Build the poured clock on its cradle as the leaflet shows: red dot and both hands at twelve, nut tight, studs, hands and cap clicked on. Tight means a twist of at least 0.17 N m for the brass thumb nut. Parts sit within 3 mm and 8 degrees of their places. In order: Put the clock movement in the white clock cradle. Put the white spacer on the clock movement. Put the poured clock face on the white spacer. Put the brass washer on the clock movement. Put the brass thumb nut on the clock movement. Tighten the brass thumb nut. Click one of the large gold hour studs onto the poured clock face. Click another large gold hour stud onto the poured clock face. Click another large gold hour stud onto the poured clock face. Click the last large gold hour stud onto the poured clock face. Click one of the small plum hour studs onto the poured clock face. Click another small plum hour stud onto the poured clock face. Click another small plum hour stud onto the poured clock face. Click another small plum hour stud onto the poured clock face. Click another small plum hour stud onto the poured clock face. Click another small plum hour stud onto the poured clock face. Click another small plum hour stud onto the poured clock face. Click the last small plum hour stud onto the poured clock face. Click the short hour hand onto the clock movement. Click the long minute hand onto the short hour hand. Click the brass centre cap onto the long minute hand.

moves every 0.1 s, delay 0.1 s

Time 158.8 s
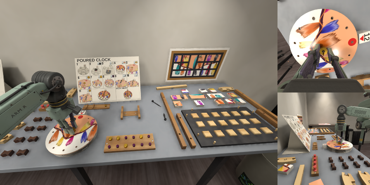C534 R421608338500600500543500590022e410562250

R501500500500554500500e499504500
R500500499500555500500e501495498
R500500499500554500500e501496499
R500500499500554500500
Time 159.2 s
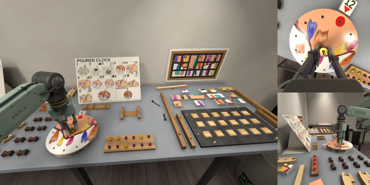C534 R421608338500600500594500534022e410563250

R500500500500554500500e499505500
R500500500499553500500e501494499
R500500500500554500500e501496500
R499500500500555500500
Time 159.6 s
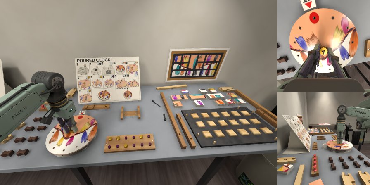C534 R421608338500600500591500460022e410563250

R499500500500555500500e500500499
R500500500500554500500e501494499
R500500500500555500500e500499499
R500501500500554500500
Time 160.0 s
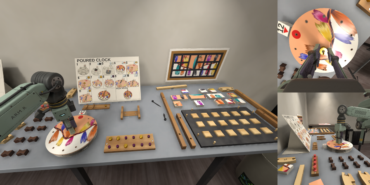C534 R421608338500600500535500406022e410564250

R500500501500553500500e501497501
R500500501500554500500e502492501
R500500501500554500500
R500500501500555500500e498508501
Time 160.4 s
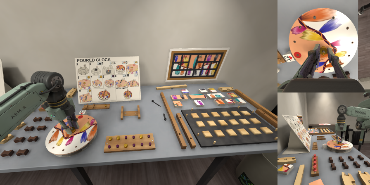C534 R421608338500600500461500408022e410564250

R500500501500555500500e501495500
R500500501500554500500e501494498
R500500501500554500500e500502502
R500500501500554500500
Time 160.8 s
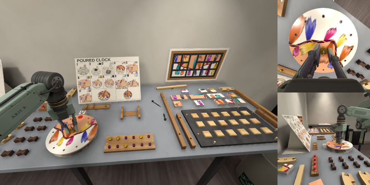C534 R421608338500600500407500462022e410564250

R500500501500544500500e498510501
R500500500500522500500
R500500500500506500500
hold
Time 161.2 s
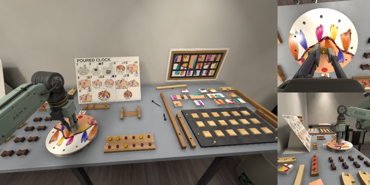C534 R421608338500600500400500501022e409566251

hold
R500500500500500500510
R500500500500500500508
hold
hold
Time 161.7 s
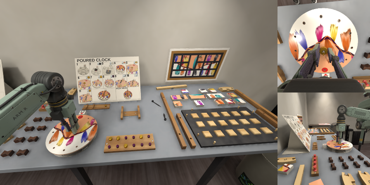C534 R421608338500600500400500501030e409566251

R500500500500488500500
R500500500500468500500e501493497
R500500500500452500500
R499500499500446500500e503486498
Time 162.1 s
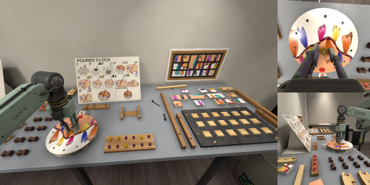C534 R421608339500600500404500472030e410564250

R499500499500446500500
R500500499500446500500e503487497
R501500500500445500500
R500500500500445500500e504485498
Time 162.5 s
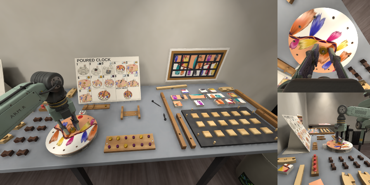C534 R420608338500600500443500418030e411560249

R500500499500446500500
R500499499500446500500e505484497
R501500500500446500500
R500500500500445500500
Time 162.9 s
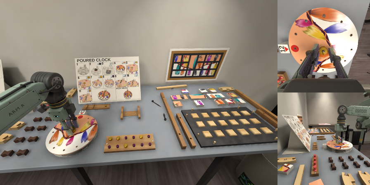C534 R421608338500600500517500401030e412555248

R501500500500446500500e500500500
R500500500500445500500
R501500500500446500500
R500500500500446500500e500500500
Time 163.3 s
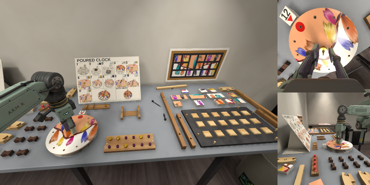C534 R421608338500600500587500451030e413552248

R500499500500446500500
R500500501500446500500e499503501
R500500500500446500500
R501500500500446500500
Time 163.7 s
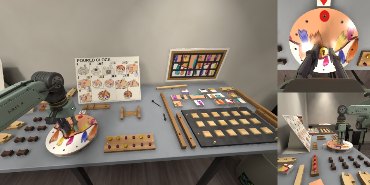C534 R421608338500600500597500526030e413552248

R500500500500446500500e499503501
R501500501500446500500
R500501501500446500500e499502501
R500500501500446500500e499502501
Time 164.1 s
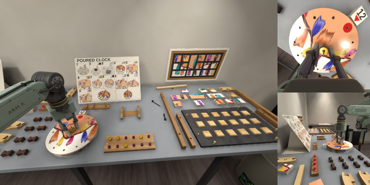C534 R421608338500600500551500586030e413552248

R500500500500445500500
R499500500500446500500e500501501
R499499500500446500500e500501501
R500500501500446500500
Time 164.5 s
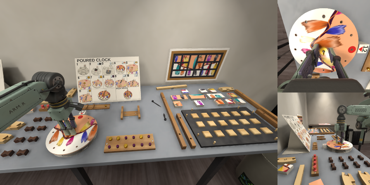C534 R421608338500600500476500597030e413553249

R500500501500446500500
R499500500500446500500e506484499
R499500499500457500500
R499500499500478500500
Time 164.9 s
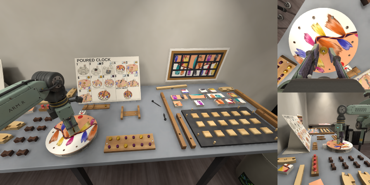C534 R421608339500600500420500560030e414549249

R500500500
hold
R500500500500500500470
hold
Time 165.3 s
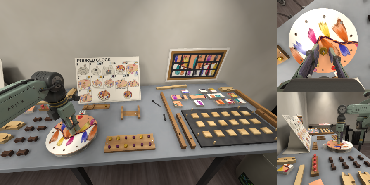C534 R421608339500600500410500543030e415547248

R500500500
hold
hold
hold
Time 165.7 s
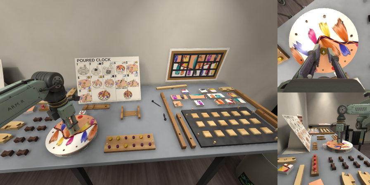C534 R421608339500600500410500543023e415547248

hold
hold
R500500500500512501500
R501500500500533500500
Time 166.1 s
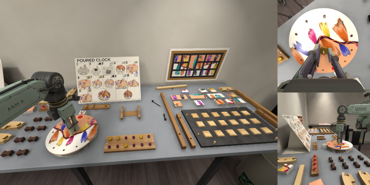C534 R421608339500600500412500548022e415548248

R501500500500548500500e495513501
R501500500500554500500
R501500500500555500500e495514501
R501500500500555500500
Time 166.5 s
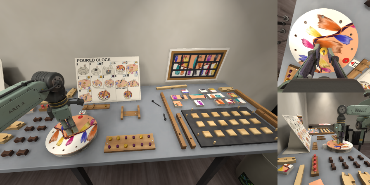C534 R421608338500600500467500594022e412554249

R501500500500554500500e496513502
R501500500500554500500
R501500500500555499500e497512503
R500500500500553499500
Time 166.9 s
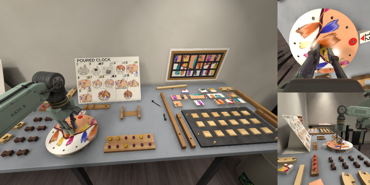C534 R421608338500600500542500591022e411559249

R500500500500554499500
R501500500500555500500e497512502
R501500500500555500500
R500500499500554500500e501496500
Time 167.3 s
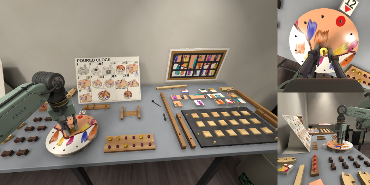C534 R421608338499600500593501536022e410565250

R500500499500555499500e501495497
R500500499500554499500e500500498
R500500500500555500500e499505501
R500500500500555500500e501496500
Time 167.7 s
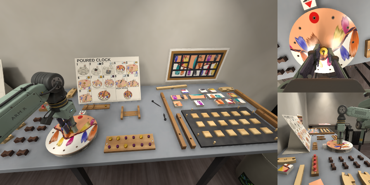C534 R421608338500600500591501460022e410564250

R500500500500555500500e501496500
R500500500500554500500
R500500500499554500500e499506504
R499500500499554500500e501494500
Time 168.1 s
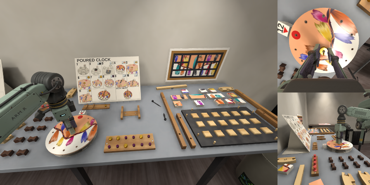C534 R421608338500600500537500407022e410565250

R499500500500555500500e501494499
R499500500500555500500
R500500500500555500500e500502502
R500500501499554500500e502492501
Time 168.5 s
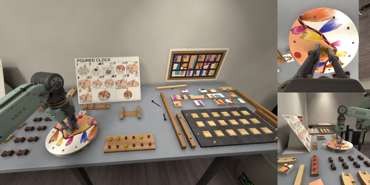C534 R421608338500600500461500408022e410565250

R500500501500555500500e501496501
R500500501500554500500
R500500501500554500500e498510503
R500500501500554500500
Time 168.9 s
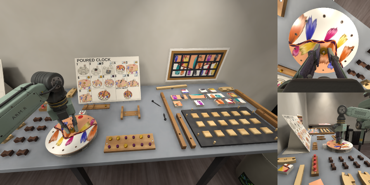C534 R421608338500600500411500454022e410565250

R500500501500542500500e499506502
R500500501500522500500
R500500500
hold
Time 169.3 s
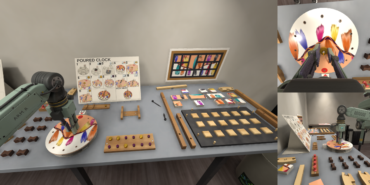C534 R421608339500600500400500500022e409567251

hold
R500500500500500500510
R500500500500500500508
hold
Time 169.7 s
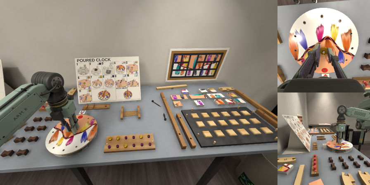C534 R421608338500600500400500500028e409567251

hold
R500500500500488501500
R500500500500466501500e501493498
R500500500500449500500
